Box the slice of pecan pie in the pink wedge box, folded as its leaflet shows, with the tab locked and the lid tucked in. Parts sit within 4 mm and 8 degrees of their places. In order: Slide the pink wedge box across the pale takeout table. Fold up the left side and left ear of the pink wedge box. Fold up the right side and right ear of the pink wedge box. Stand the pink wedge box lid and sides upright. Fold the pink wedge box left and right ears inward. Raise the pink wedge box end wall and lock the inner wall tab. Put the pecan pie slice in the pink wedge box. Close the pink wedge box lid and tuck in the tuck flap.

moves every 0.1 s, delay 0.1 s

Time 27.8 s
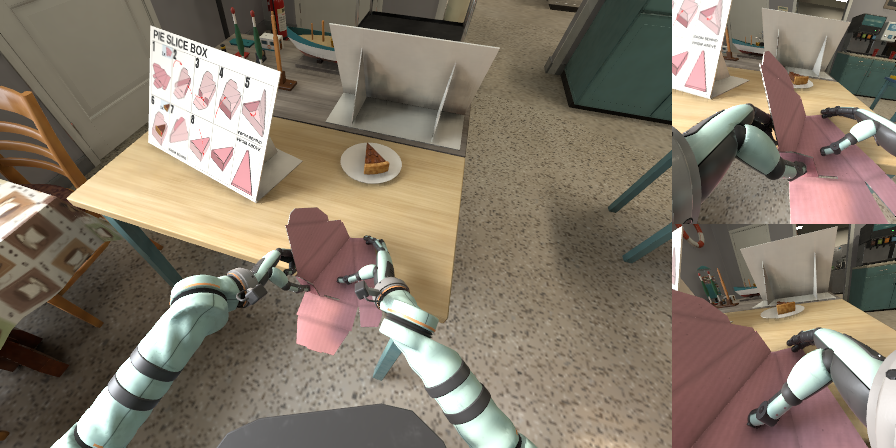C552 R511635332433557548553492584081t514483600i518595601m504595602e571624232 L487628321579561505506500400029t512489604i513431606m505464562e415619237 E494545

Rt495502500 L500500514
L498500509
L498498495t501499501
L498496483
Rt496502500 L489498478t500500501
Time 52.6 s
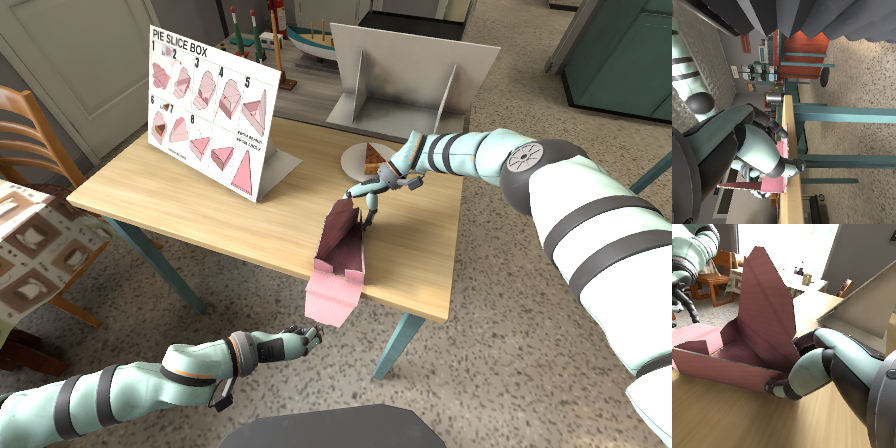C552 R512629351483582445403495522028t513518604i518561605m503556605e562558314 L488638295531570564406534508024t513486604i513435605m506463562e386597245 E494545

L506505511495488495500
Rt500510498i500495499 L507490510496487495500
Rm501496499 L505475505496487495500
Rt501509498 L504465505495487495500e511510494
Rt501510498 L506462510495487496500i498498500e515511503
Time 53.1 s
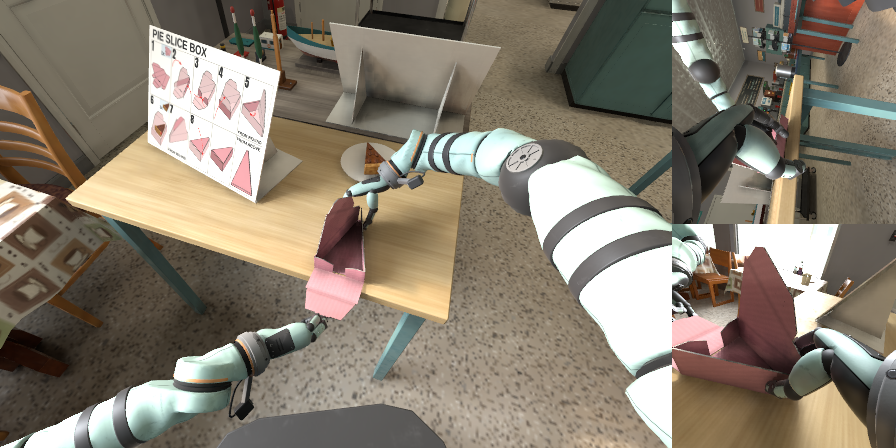C552 R512629351483582445403495522028t512519605i518561605m503556605e562558313 L490633300522574563412543481025t513487604i514435605m505463562e395609233 E494545

L509464516495487495500e521513509
Rt501511498i500494499 L510470520492488494500e524513516
Rm500495499 L511477522490489493500i499499500e526511519
L511484521489489492500
L510490519489489493500
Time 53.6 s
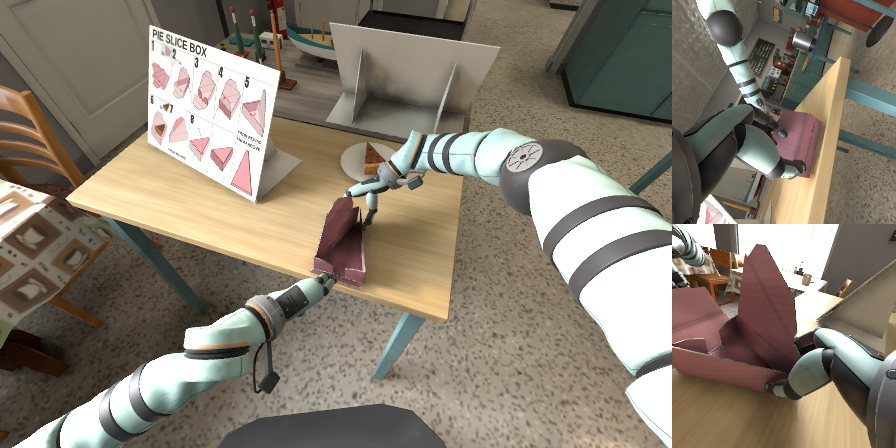C552 R512629351483582445403495522028t513519604i518561605m504556606e562558313 L494620309518581556423547457026t513487604i512435605m505463562e405614240 E494545

L508495515489490493500i500498500
L507497512490490492500
Rt500509498i500495499 L507499512490489493500
L508500513489489493500
Rm500496498 L508501513489489493500
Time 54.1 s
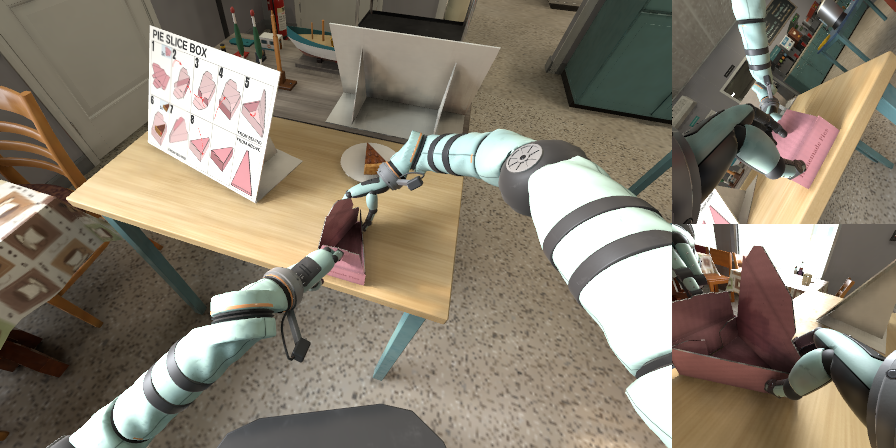C552 R512630351483582445403495522028t513518604i518561605m504556606e562558313 L499619318521589540443544431026t513487604i512434605m505463562e423620244 E494545

L507503512489489493500
R500499498 L506505510489489493500e515501508
Rt500512498i499494499m500495499 L505507508490490493500e507498511
Rt501513497i499493498 L504509507490490493500i500498501e506498509
Ri500492498m500494498 L505508505489491495500e506497511
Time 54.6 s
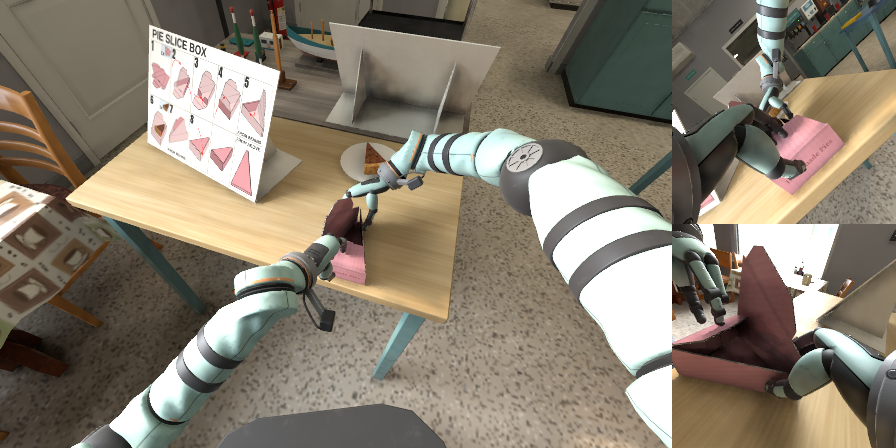C552 R512630351483582445403495522028t513519604i518561605m503556605e561558313 L502622323527593527463535414026t513487604i512435605m505463562e430620247 E494545

Ri500493498 L506506505490494502500e506493520
Rt500508499i500496500m500497499 L506505505491497508500e507490526
Rt500501500i500499500m500499500 L507505504492498510500e508488528
Rt500499500i500501500m500501500 L506504503491499509500t500495500i500505499e508487527
Rt500499500i500501500m500502500 L503504501488500507500i500511499e506487525
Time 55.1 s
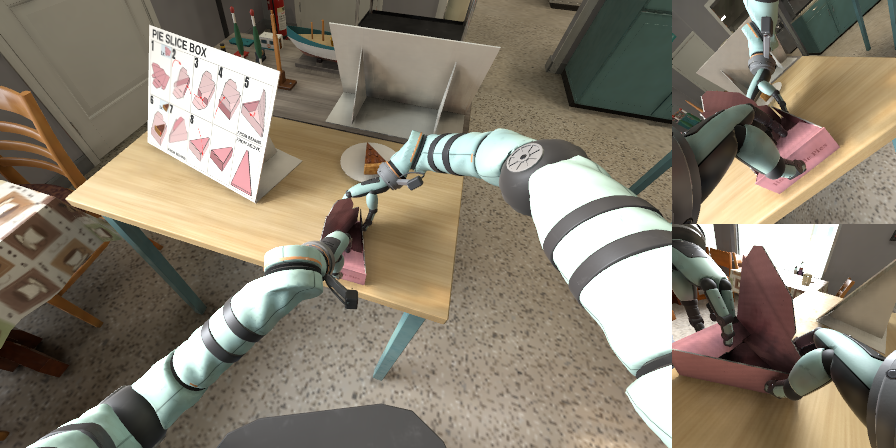C552 R512630351483582445403495522030t513517605i518562605m503557606e561558313 L505627325515598510469514406025t513486604i512434606m505463562e435615260 E494545

Rm500501500 L500504499486500506500i500506499e504486523
Ri500501500m500501500 L499505498485500505500t500501500i501505500e503486523
Rt500495500i500505500m500506500 L499505498485500505500t500497500i501504500e502485522
Rm500508500 L499505498486501505500t500494499i501507499m500500499e502484522
Rt500497500i500503500 L500503499488501504500t500493499i500506499m500500498e501484519
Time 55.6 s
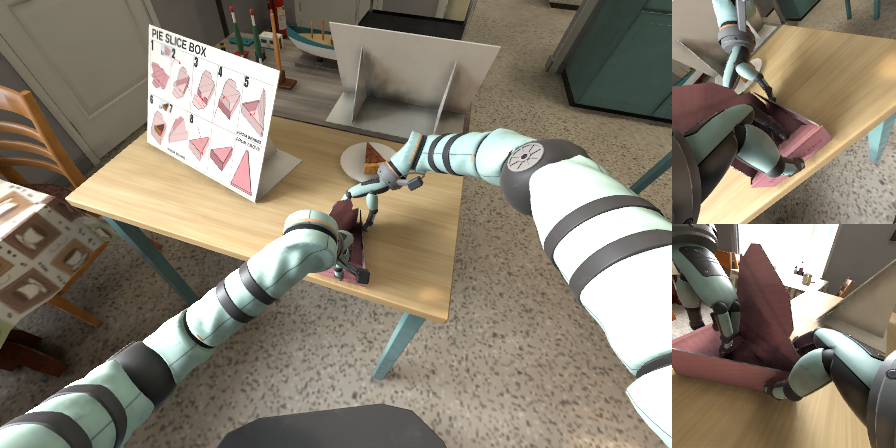C552 R512630351483582445403495522036t513515605i518565605m503561606e562558313 L505630324506599485469487406019t513484604i513441605m505464562e436609269 E494545

Ri500499500 L500503499491500503500t500493499i500506499e500487515
Rt500497500i500502500m500504500 L499501498494500502500t500493499i500506499
Rt500491500i500508500m500509500 L498500498497500501500t501492499i501506499m500500499e497493507
Rt500490500i500510500m500510500 L499499497t500491498i501507498m500500498e493493507
L499498497t500490498i501508498e493494506
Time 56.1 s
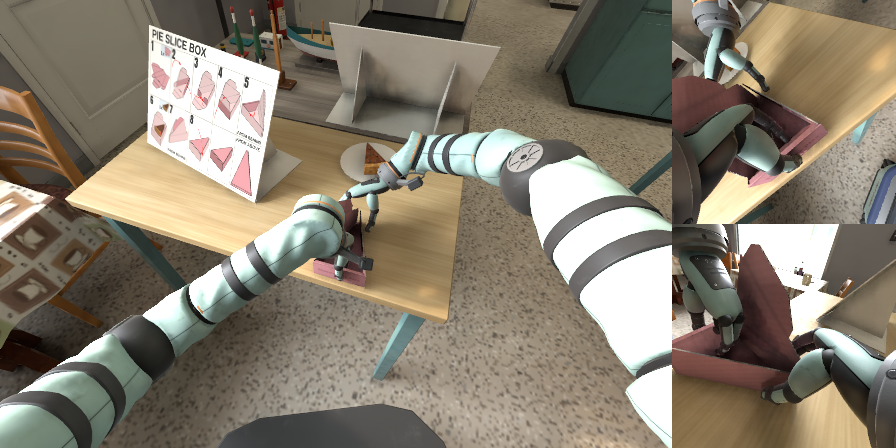C552 R512630351483582445403495522051t512508605i518571605m503571606e561558313 L505631323502596473469474408011t513478604i513446605m505464560e436603276 E494545

L499498497t500491498i501509498e495496504
L499498497t501491498i501509498
L499498496t501490498i501511497m500499499
L499498496t501488497i501512496
L499498497t501486496i502513495
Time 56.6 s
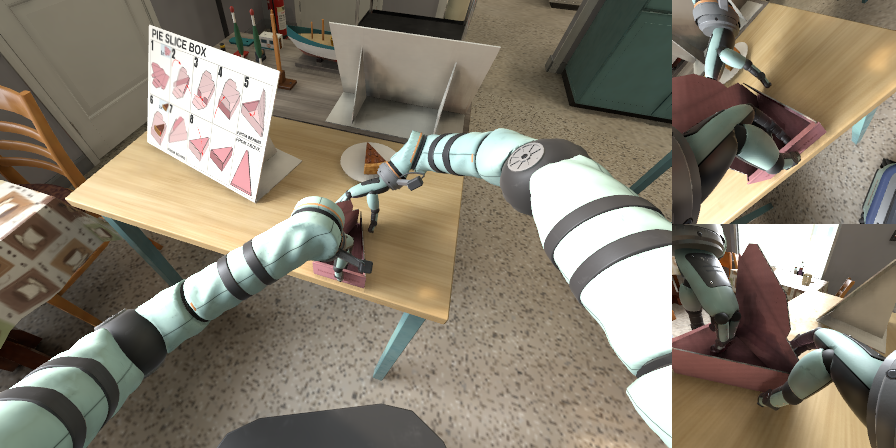C552 R512630351483582445403495522061t512502605i518576605m503576606e562558313 L505631322502596473469474408007t513475604i513449604m505463558e433601278 E494545

Lt501485495i502514495
Lt502484495i503515495m500500499
Lt502483495i503516494
Lt502482494i503517493
Lt501481493i502519492
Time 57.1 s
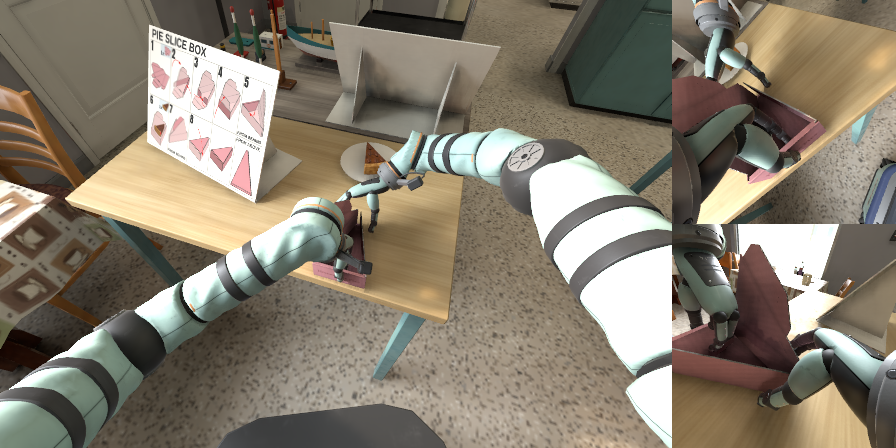C552 R512630351483582445403495522061t512502605i518576605m503576606e562558313 L504631322502596473469475408005t513474604i514449605m505463556e433602277 E494545

Lt502480492i503520491m500500499
Lt503478492i504521491
hold
Lt502479492i504520491m500500499
Lt502480491i504518491
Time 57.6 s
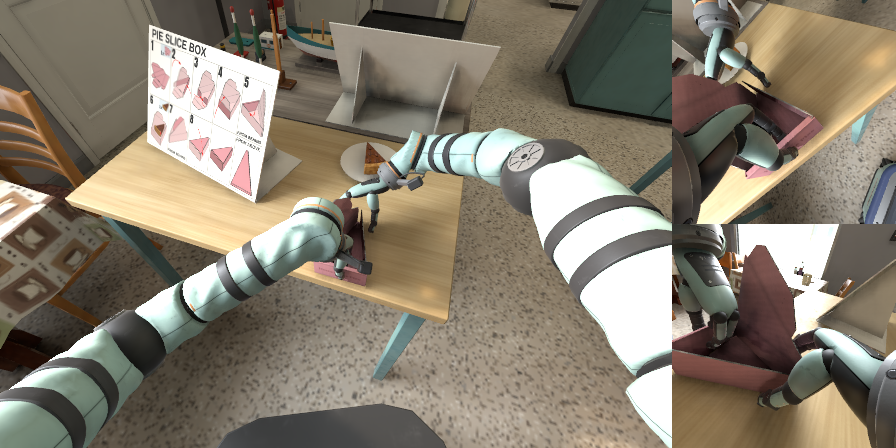C552 R512630351483582445403495522061t512502605i518576605m503576606e562558313 L504631322502596473469474408000t514469603i514455603m505463555e433602277 E494545

Lt502479490i504519490
Lt502477489i504521489
Lt503476489m500499499
Lt503475488i505523488
Lt503473486i505524486
Lt503474487i505524486
Lt501487495i502512495
L500499500t501500500i500499500
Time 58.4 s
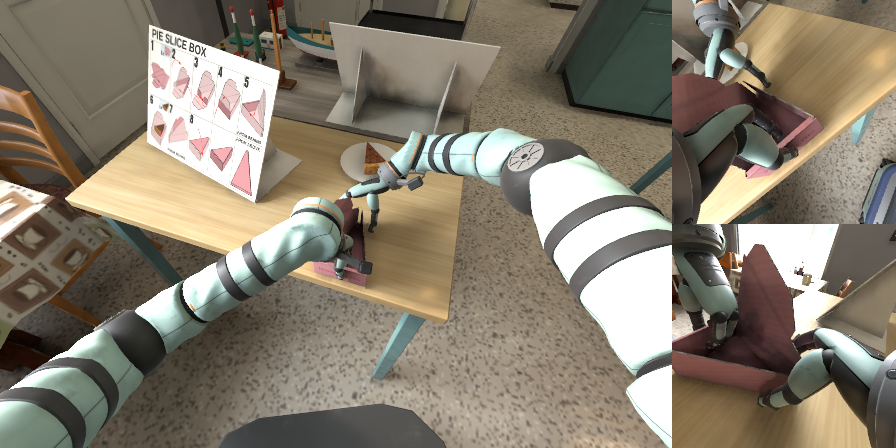C552 R512630351483582445403495522061t512502605i518576605m503576606e562558313 L504631322502596473469475408000t514469603i514455604m505462554e433602277 E494545

L500498501t500501500i500499500
L500495501t500501500i500498500
L501492499504499498500t500501500i500498500
L502490495511499496500t500502500i500497500
L501492493515499495500t500510500i500489501m500500502
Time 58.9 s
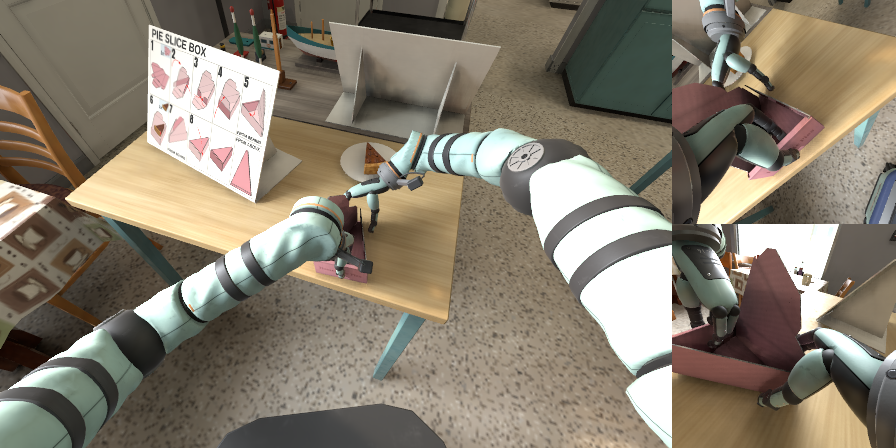C552 R512630351483582445403495522061t512502605i518576605m503576606e562558313 L505629322504597477470480407002t514472604i514452604m505462554e433602277 E494545

L500496494516499495500t499513501i499485501m500502504
L499501496512499497500m500501503
L500504498505500498500m500501506
L500505499m500500505
L499504499m500500504
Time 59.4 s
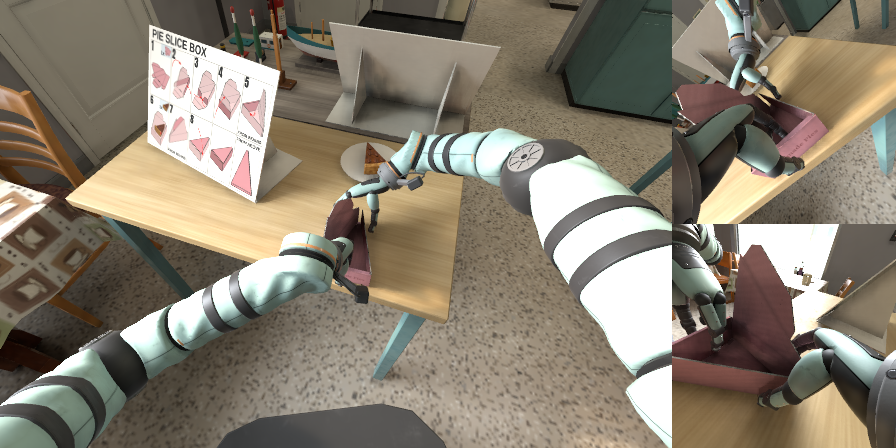C552 R512630351483582445403495522061t512502605i518576605m503576606e562558313 L506630321510599497470500405021t513484605i513437605m505464560e428606272 E494545

L499502499
L499502499
L499499499m500499503
L499494499
L500487499m500499504
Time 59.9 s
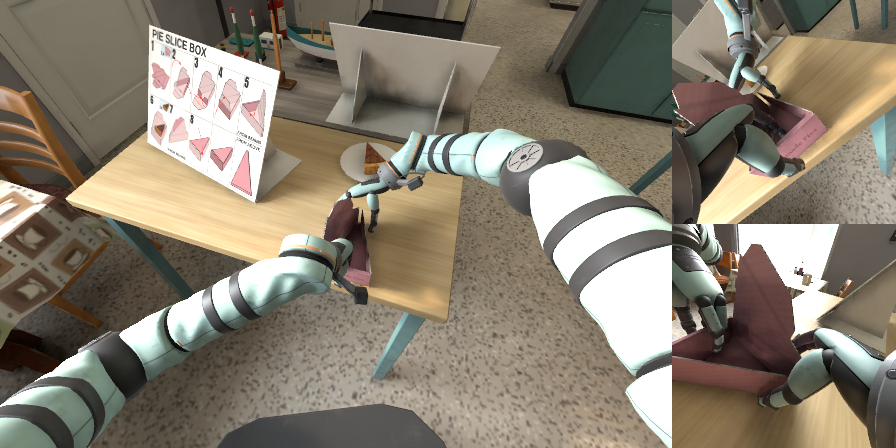C552 R512630351483582445403495522061t512502605i518576605m503576606e561558313 L505629321510599497470500405022t513485605i513437605m505463561e428606272 E494545

L500481499m500500501
L495475494500500499500
L489470486499500498500
L481473479497500497500m500500499
L475480475497500496500e477501491
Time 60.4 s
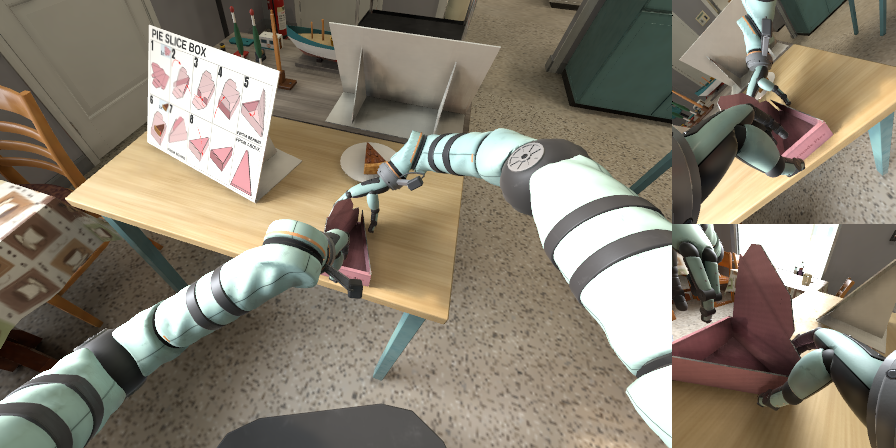C552 R512630351483582445403495522061t512502605i518576605m503576606e562558313 L502617317513599496470500405022t513485605i513437605m505463563e427605272 E494545

L468487478497500496500e470501486
L461492486497500496500
L460494491497500497500
L461495494497500497500
L471497496
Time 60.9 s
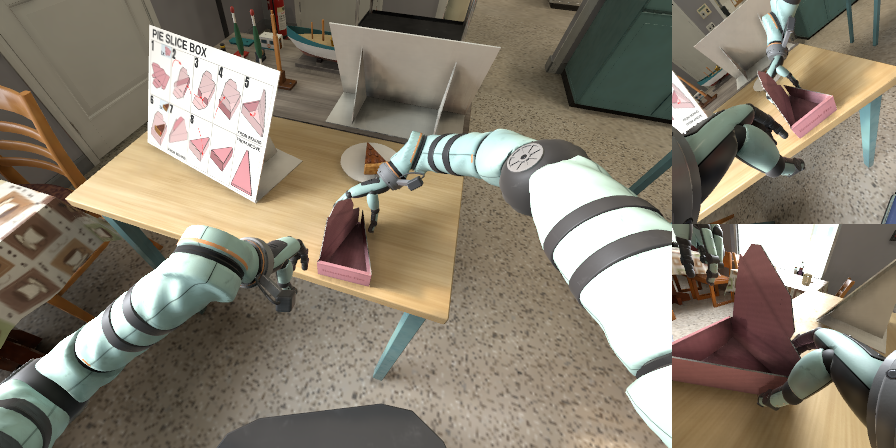C552 R512630351483582445403495522061t512502605i518576605m503576606e562558313 L481612309521597491470498405022t513485605i513437605m505463562e407605261 E494545

L484498497499500499500
L494498498
hold
L500499499
hold
L500499499
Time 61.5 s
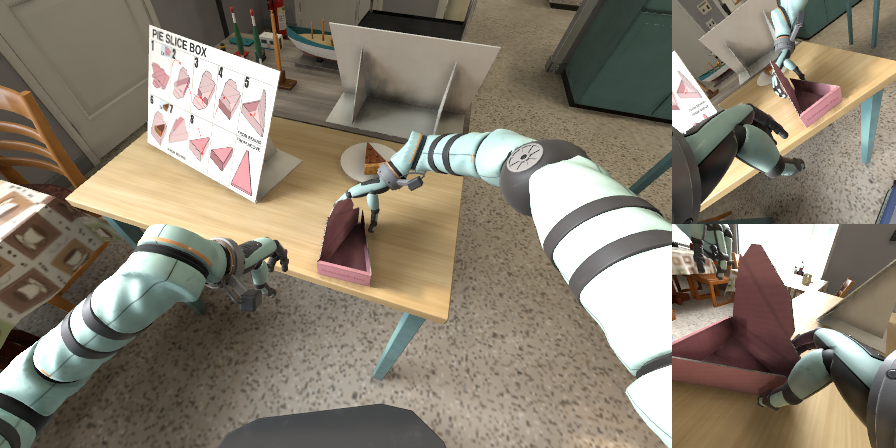C552 R512630351483582445403495522061t512502605i518576605m503576606e562558313 L477611308522597490470497405022t513485605i513437605m505463562e403604259 E494545

R503487504505501500500
R507468513511501499500
R516462517514502498500
R528468517515502498500e522466498
R537474516515502498500
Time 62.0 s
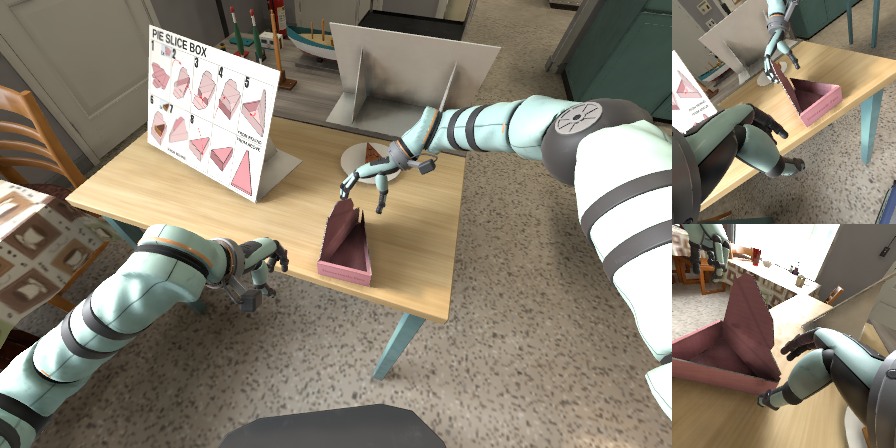C552 R519617359484591463403493524061t512502605i518576605m503576606e571542313 L477611308522597490470497405022t513485605i513437605m505463562e403604259 E494545

R542478516515502498500
R543479516515502498500
R543480515515502498500
R531485510511501498500
R513493503
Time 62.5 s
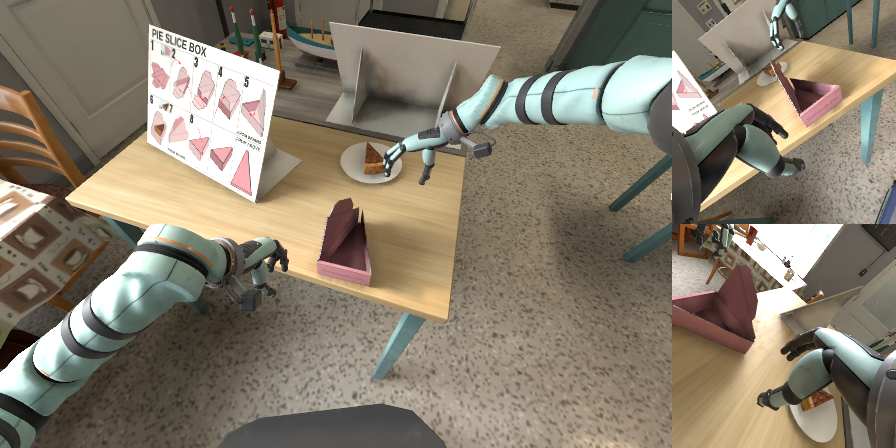C552 R540607368486598488404489525061t512502605i518576605m503576606e585533308 L477611308522597490470497405022t513485605i513437605m505463562e402604259 E494545

hold
hold
hold
hold
hold
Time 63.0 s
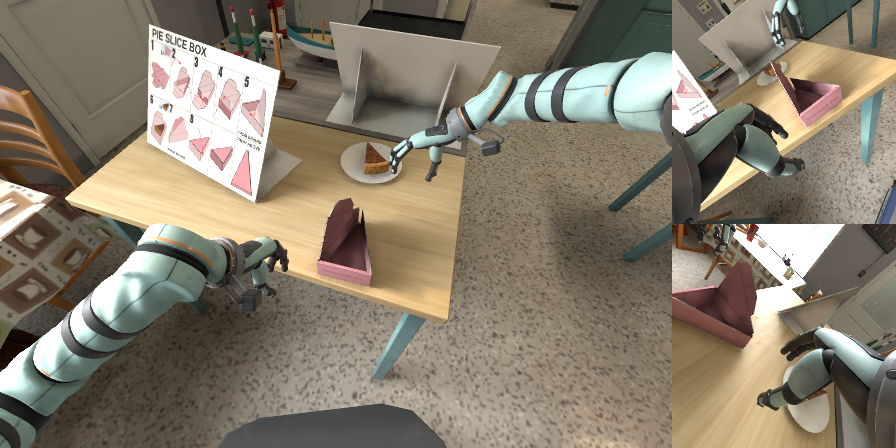C552 R542607368487599489404490525061t512502605i518576605m503576606e587532307 L477611308522597490470497405022t513485605i513437605m505463562e403604259 E494545

Rt500498500i499502500m500494499
Rt500494500i497507500m501477490
Rt500490499i496510499m501467475
Rt500490499i496509499m501470466
Rt500493499i498506499m500484469
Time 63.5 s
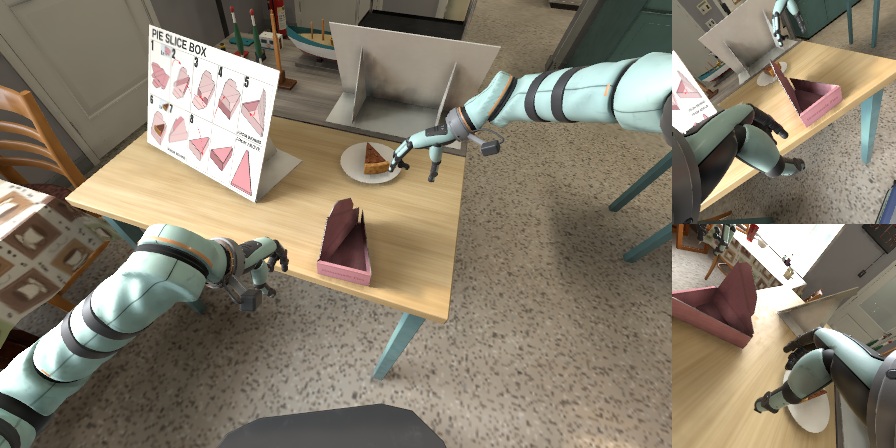C552 R542607368487599489404490525059t512495604i515585605m504547588e586532308 L477611308522597490470497405022t513485605i513437605m505463562e403604259 E494545

Rm500495484
Rm501499493
Rm501499497
B500500501
B498494511
Rm500500499 B495484528
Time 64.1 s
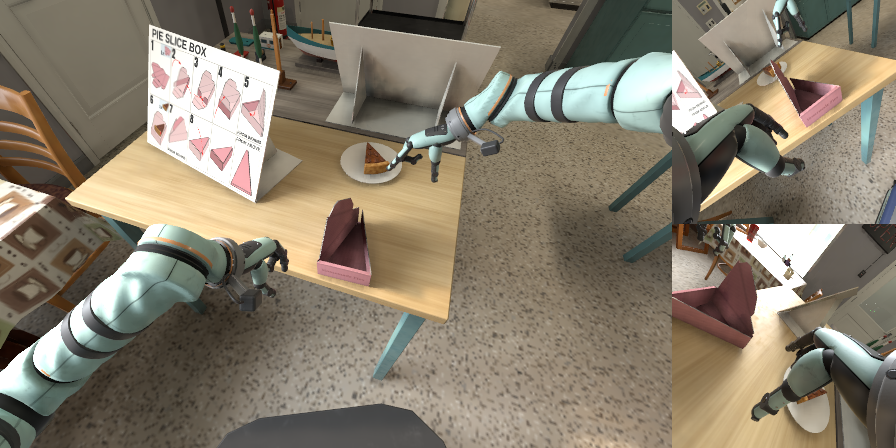C552 R541607368487599489404490525060t512490603i513588604m505537563e586532308 L477611308522597490470497405022t513485605i513437605m505463562e402604259 E494545

B492475545
B490469555
B489468558
B490470554
B492476543
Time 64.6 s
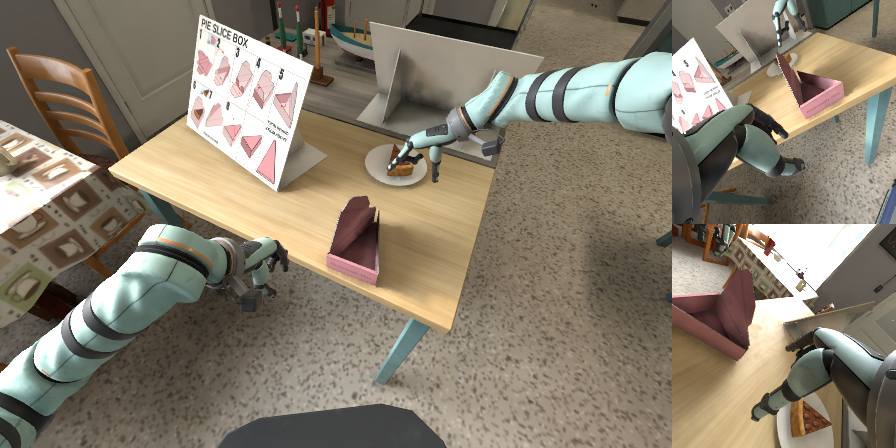C552 R541607369486598489404489525060t512490603i513588604m505537562e585532309 L477611308522597490470497405022t513485605i513437605m505463562e402604257 E494545

B495486526
hold
hold
hold
hold
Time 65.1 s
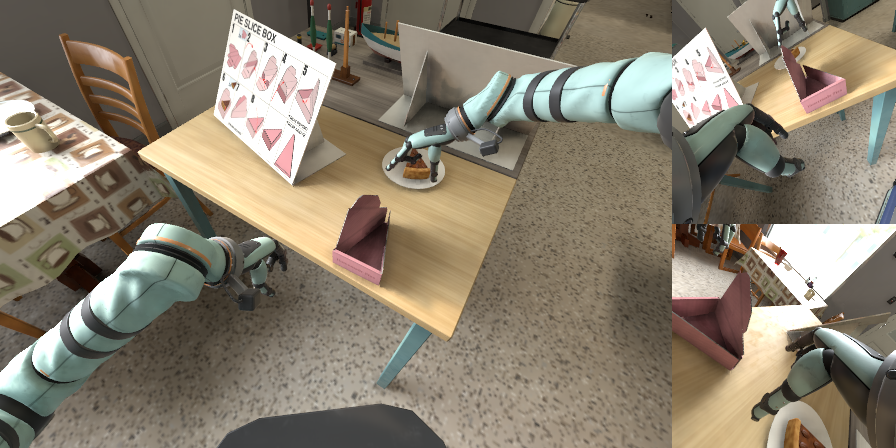C552 R541607369487599489404490525060t512490603i513588604m505537562e586532308 L476611308522597490470497405022t513485605i513437605m505463562e402604259 E494545

hold
hold
hold
hold
R504498505507499497500t500501501i499498501
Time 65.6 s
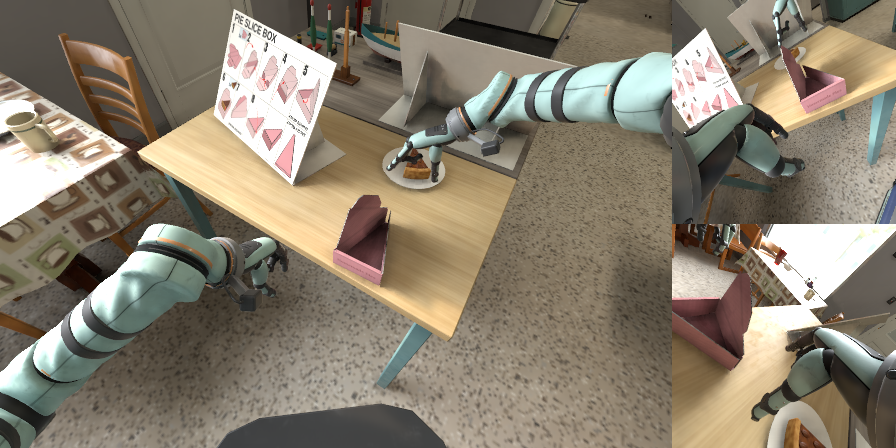C552 R541607368487599489404490525060t512490603i513588604m505537562e586532308 L477611308522597490470497405022t513485605i513437605m505463562e402604259 E494545

R509498512514498495500t500506501i499492501
R511499514517497495500t500512501i499488501
R511501515517497494500t500512501i500495500
R510502516517497494500i500496500
R509504515517497495500t500498500i500497500
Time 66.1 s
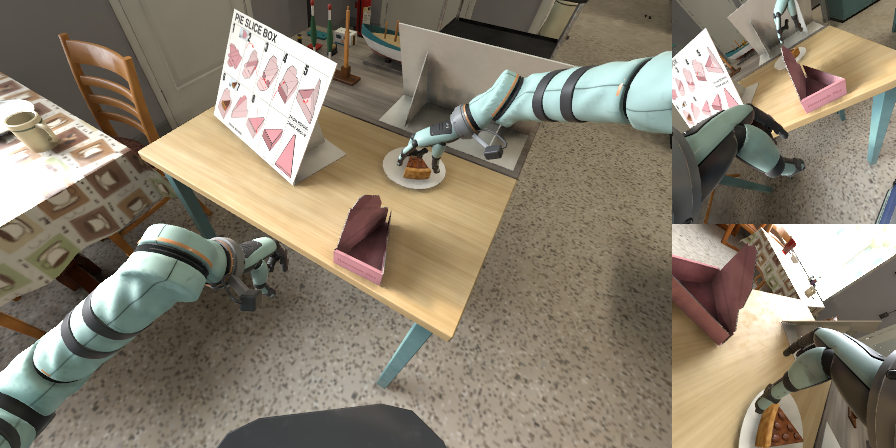C552 R547608377496599515402493518043t512502606i512578605m505537562e589532306 L477611308522597490470497405022t513485605i513437605m505463562e402604259 E494545

R509506515517498495500t501507500i501485500m500500498
R508507515517498495500t500499499i500499500m500499500
R507510515517497495500t500498499m500500501
R507511515517497496500t500496499m500500501
R506511513516498496500t500500499
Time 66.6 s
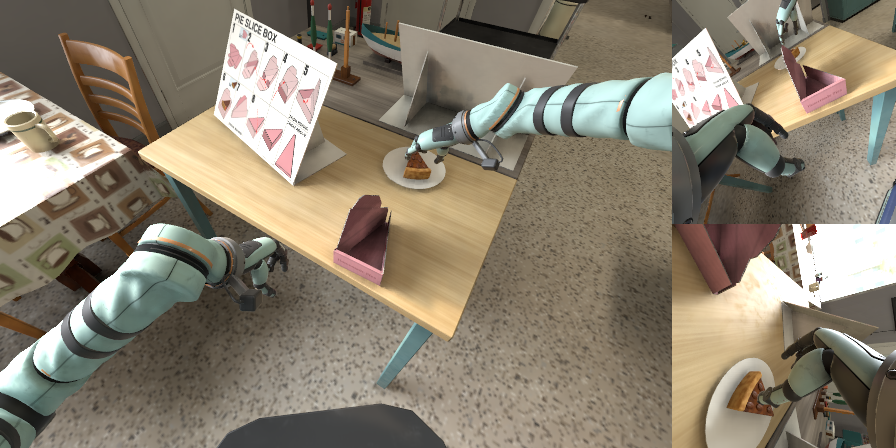C552 R551612386502590543401497511039t513503605i513573606m505536562e592537306 L477611308522597490470497405022t513485605i513437605m505463562e402604259 E494545

R505511511514498497500
R503507507510499498500t500502500
R502502503505500499500t501509500i501489500m500500499
R500499499502500500500t500501500i501500500m500500499
Rt500508500i500493500
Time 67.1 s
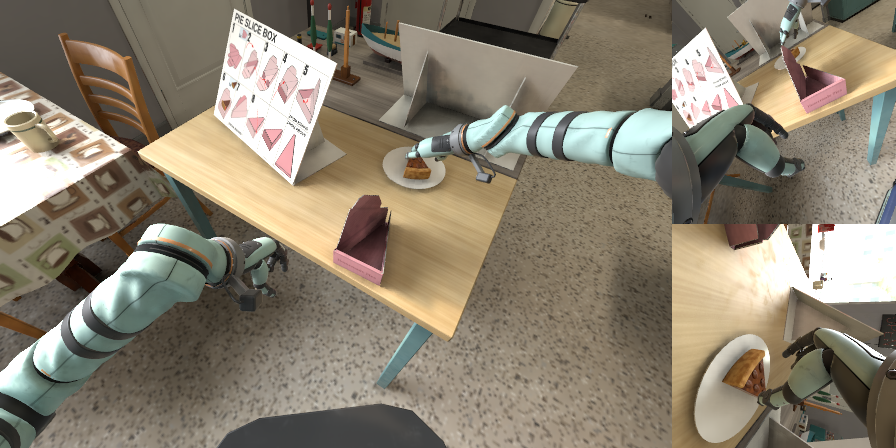C552 R554617393505579561400500508034t513507605i513569606m505537562e595545305 L477611308522597490470497405022t513485605i513437605m505463562e402604259 E494545

Rt500497500i500505500m500500501
R500499499m500500501
hold
R500501500
R500516507
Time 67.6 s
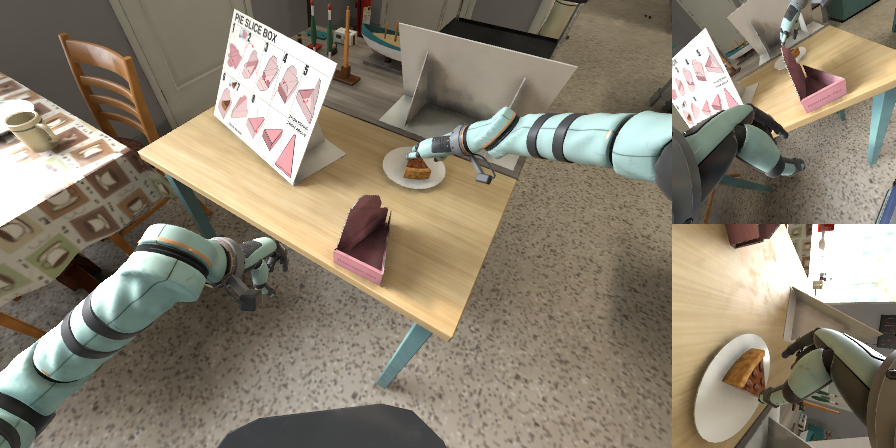C552 R554617393505579561400500508038t513505605i513574606m505537563e594546305 L477611308522597490470497405022t513485605i513437605m505463562e402604259 E494545

R500530514
R500528512
R500517506
R500506502501500499500
hold
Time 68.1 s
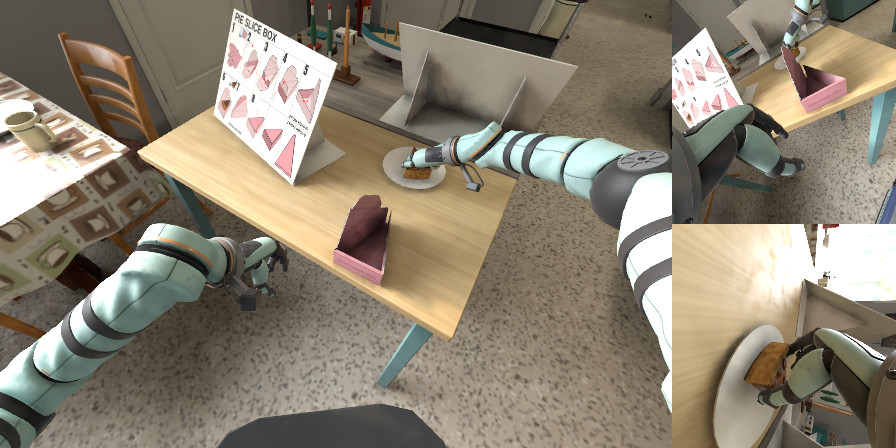C552 R554629398505579561400500508039t513504605i513574606m505537563e586559307 L477611308522597490470497405022t513485605i513437605m505463562e403604259 E494545

hold
Rt500504500i500496500m500500499
Rt500506500i500494500m500500497
Rt500506500i500494500
Rt500506500i500494500m500500497
Rt500507500i500494500m500500497
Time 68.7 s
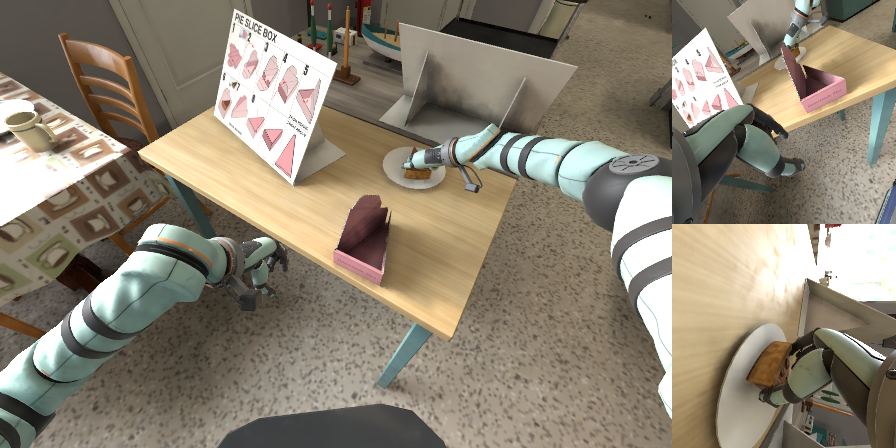C552 R554629398505579561400501508034t513507605i513571606m505537560e586559308 L477611308522597490470497405022t513485605i513437605m505463562e402604259 E494545

hold
Ri500494500m500500497
hold
hold
Rm500501498
Rt500507499i500494499
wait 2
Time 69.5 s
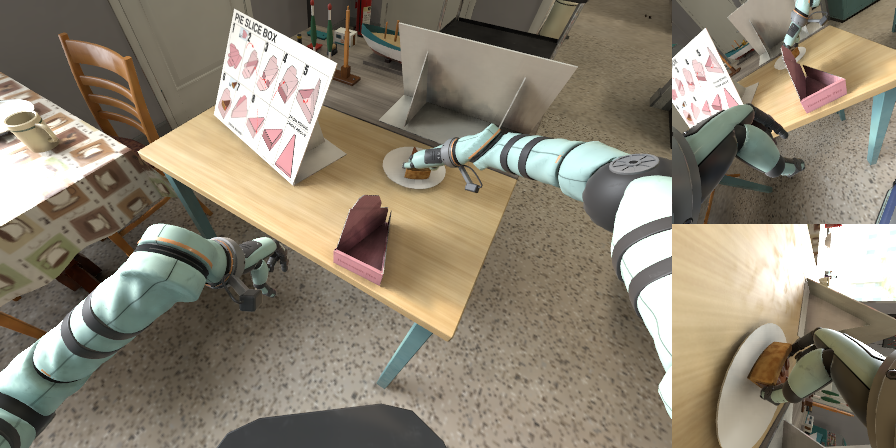C552 R555629398505579561400501508031t513510605i513569605m505538554e586559308 L477611308522597490470497405022t513485605i513437605m505463562e402604259 E494545

hold
hold
R499494498
R499490498t499507500i501492500
R500487498
R500486498
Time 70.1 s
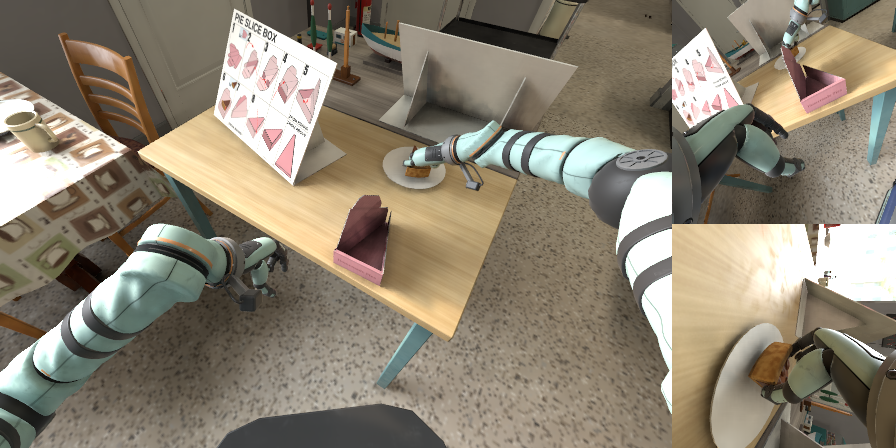C552 R554627398505579561400500508029t513511604i513568605m505538554e587558307 L477611308522597490470497405022t513485605i513437605m505463562e402604259 E494545

R499489498
R499493499
hold
hold
hold
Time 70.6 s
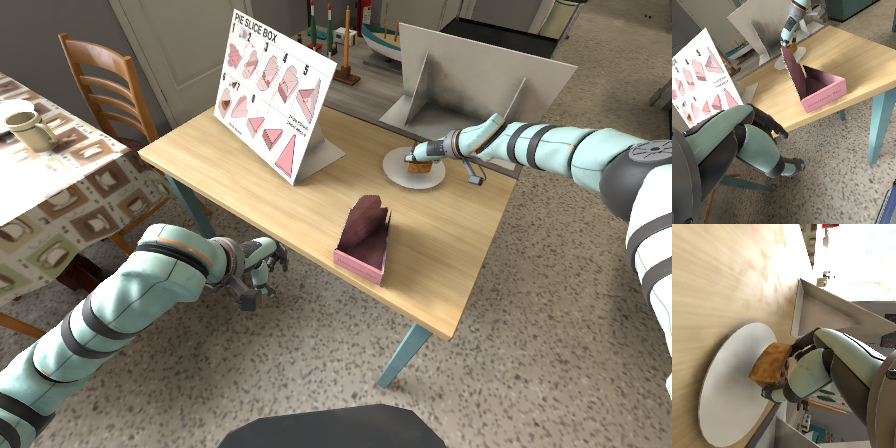C552 R554624398505579561400501508029t513511605i513567605m505538554e588555307 L477611308522597490470497405022t513485605i513437605m505463562e402604259 E494545

R500485498
R500474495
R500478482500502500500
R499488468500505500500
R498492462500506500500
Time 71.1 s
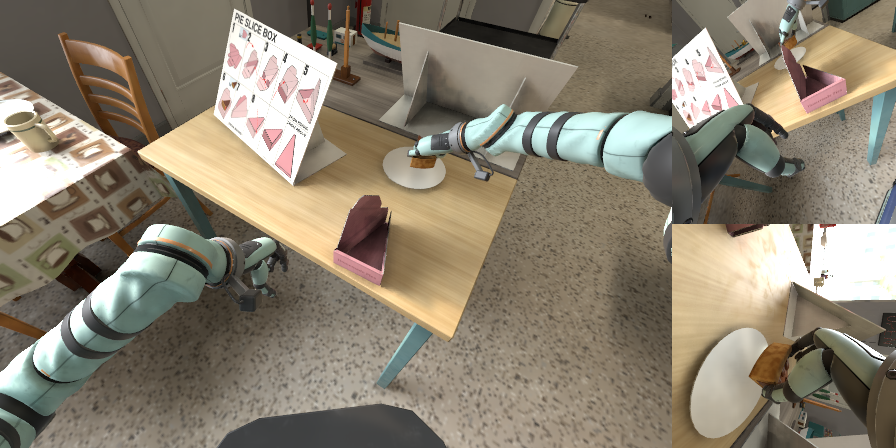C552 R554617393507579561401501511028t512512605i513567605m505538554e593547305 L477611308522597490470497405022t513485605i513437605m505463562e403604259 E494545

R498493461500505501500
R497494461500505501500
R495494462499505500500
R493494464499505500500t501507499
R492495465499506500500
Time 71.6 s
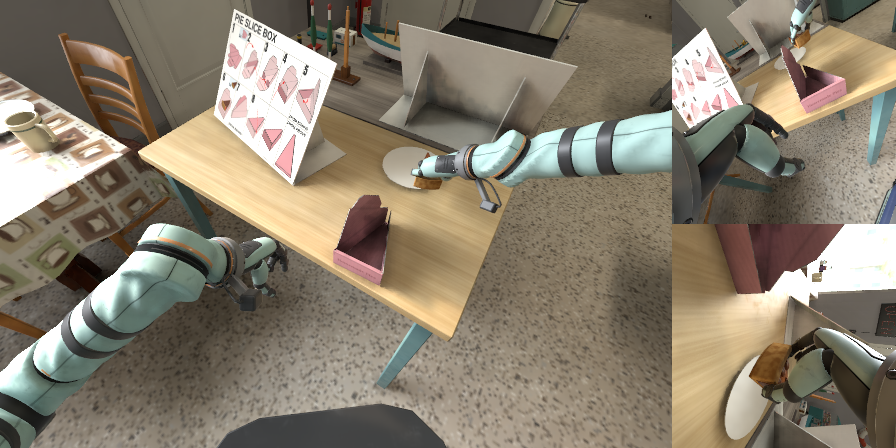C552 R553614372513578561402500521028t512512605i513567605m505538554e604533298 L477611308522597490470497405022t513485605i513437605m505463562e402604259 E494545

R490496466499506500500
R489497467500505500500
R487498468500505500500
R484498469500505499500
R482498469499506499500
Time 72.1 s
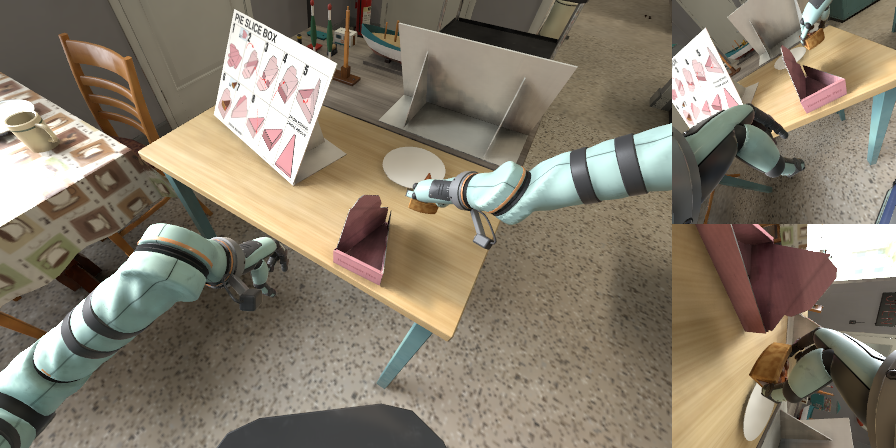C552 R547613354519578559405500532027t513512604i513567605m505538554e605525294 L477611308522597490470497405022t513485605i513437605m505463562e402604259 E494545

R480499470499506500500
R478500472500505500500
R477500473500505500500
R476500474500505500500
R475501474500506500500e478510517
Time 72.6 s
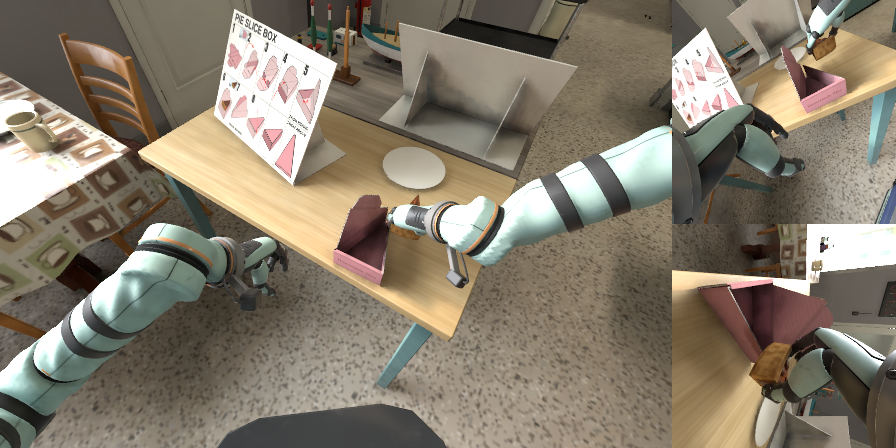C552 R536613339526579556409500542027t513512604i513567605m505538554e600526299 L477611308522597490470497405022t513485605i513437605m505463562e402604259 E494545

R474501474500506500500e472509519
R473502477500505500500
R473504492
R474504507
R482503509501500500500
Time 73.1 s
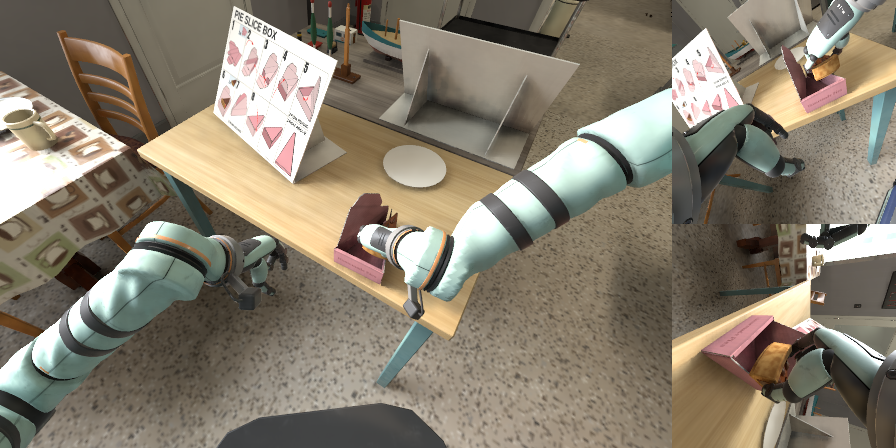C552 R522615330531579553413501549027t513512604i513567605m505538554e586531308 L477610308522597490470497405022t513485605i513437605m505463562e403604259 E494545

R491500504
hold
R500498499
hold
hold
hold
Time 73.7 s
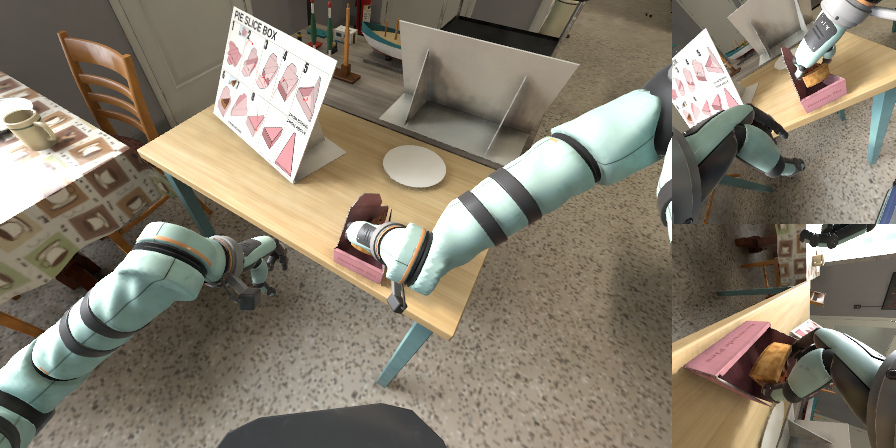C552 R518616332531579554413500549027t513513604i513567605m505538554e581533310 L477611308522597490470497405022t513485605i513437605m505463562e403604259 E494545

hold
R499506499
R498514500t499506499e493512503
R499519500e493515503
R500521500e495517503
R501520501
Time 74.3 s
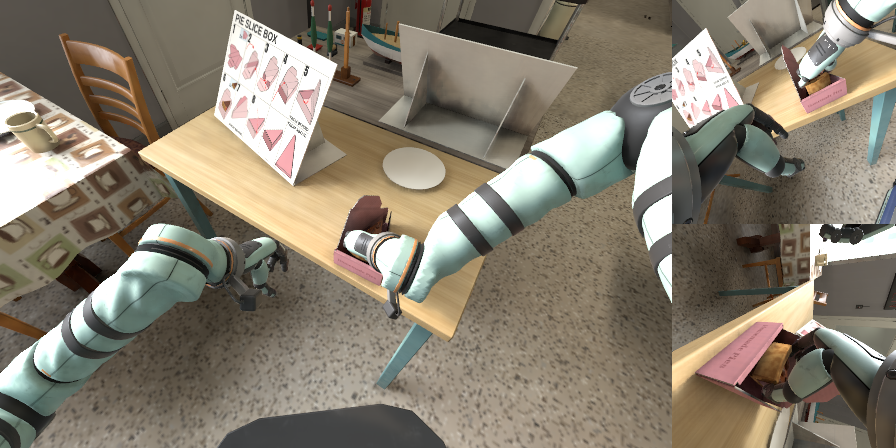C552 R517625333531579554413500549027t513513604i513567605m505538554e578540312 L477612308522597490470497405022t513485605i513437605m505463562e403604259 E494545

R502516502
R502510501
R501505500
R500502499
Rt500504500i500495500
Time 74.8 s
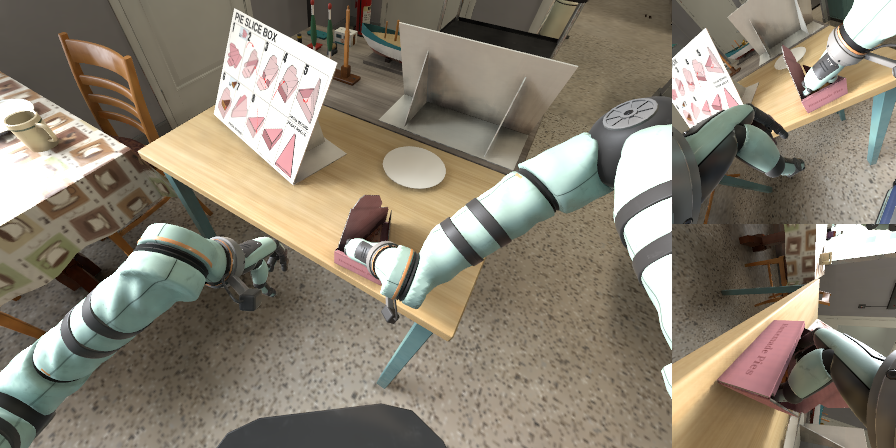C552 R518631334531579554413500549027t513513604i513567605m505538554e578545312 L477611308522597490470497405022t513485605i513437605m505463562e403604259 E494545

Rt500501500i500498500
Rt500499500i500501500
Rt500499500i500502500
Rt500499500
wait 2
R500499499i501501500
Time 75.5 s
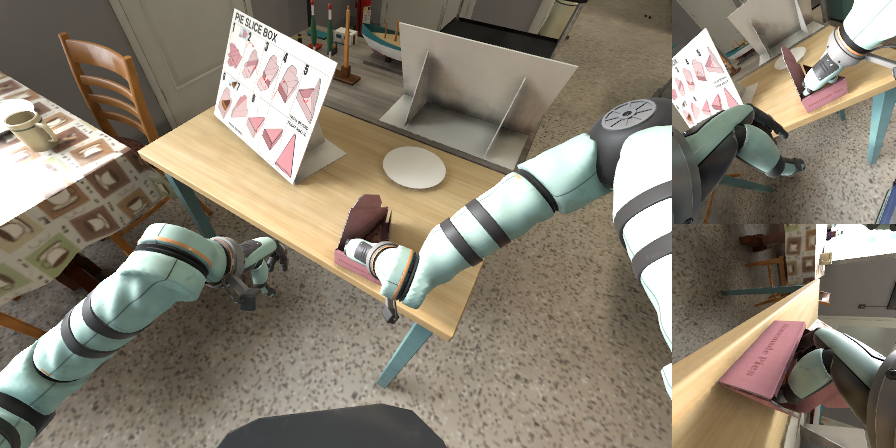C552 R518631334531579554413500549030t512511604i513569606m505538554e578545312 L477611308522597490470497405022t513485605i513437605m505463562e403604259 E494545

R500498499
R500495499t501499500
R500490499
R500485499
R500482499499500501500
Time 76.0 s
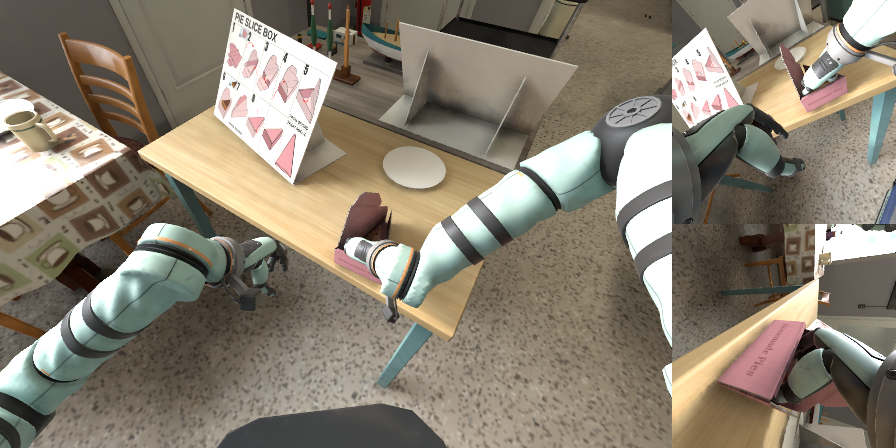C552 R518629334531579554413500549031t513510604i514569606m505538554e579544311 L477611308522597490470497405022t513485605i513437605m505463562e403604259 E494545

R500485499494501504500t499499500e505481497
R500489498489501506500t499500500i499499500m500499504
R500491498487500507500m500500505
R500492498486500508500m500500505
R499491498486500508500m500500504
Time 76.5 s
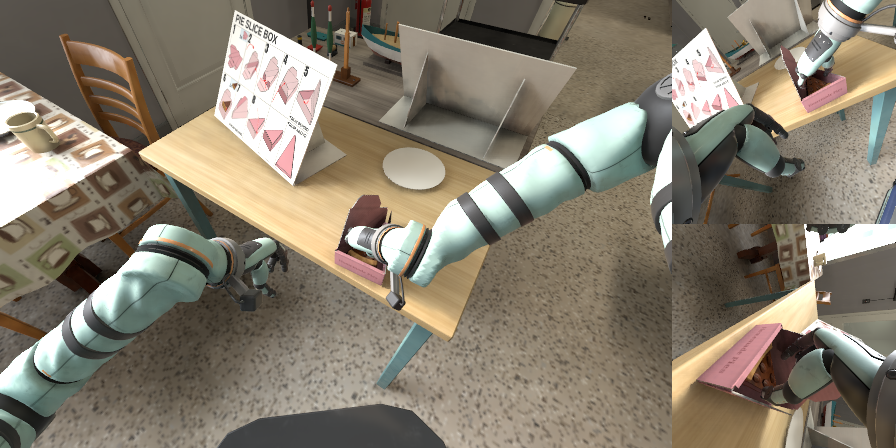C552 R518624333524587542413500550031t513509604i513569606m505537557e583535310 L477612308522597490470497405022t513485605i513437605m505463562e403604259 E494545

R499492498487500508500m500499503
R499494497487500508500
R498496495487500508500m500500501
R497497494487500508500m500500501
R498497495486500507500
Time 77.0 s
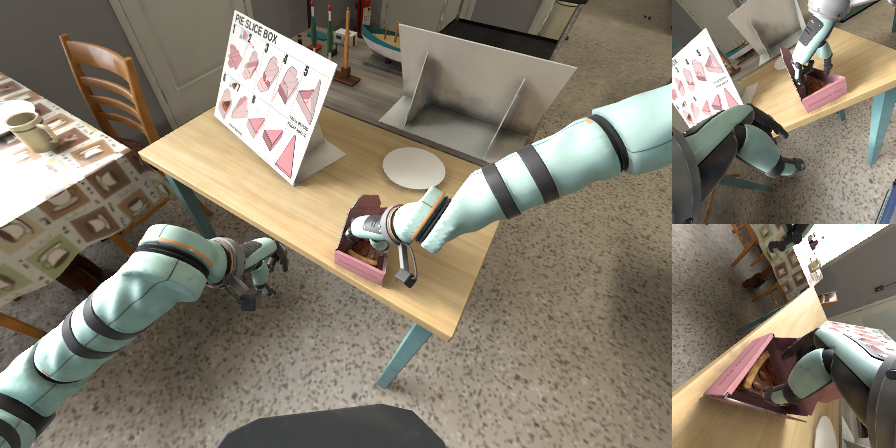C552 R516621331508598515413500550031t512510604i513569606m505536562e588529306 L477612308522597490470497405022t513485605i513437605m505463562e403604259 E494545

R498497495487500507500
R498498496489500507500
R499498497493500504500
R499498498496500502500
hold
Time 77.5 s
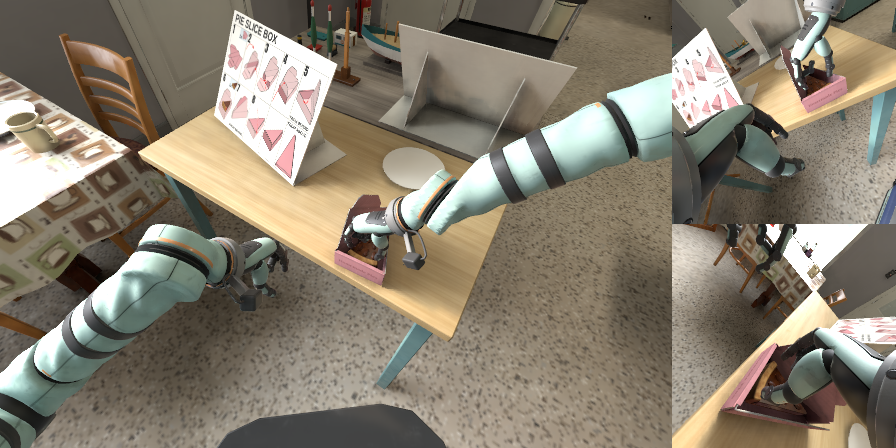C552 R515620328498600496413500550030t512510604i513569606m505536562e587525306 L477612308522597490470497405022t513485605i513437605m505463562e403604259 E494545

hold
hold
hold
R500503496t500501500i500499500
R499508495t500506500i500495500m500500499
R498510495t500501500i500500499m500501500
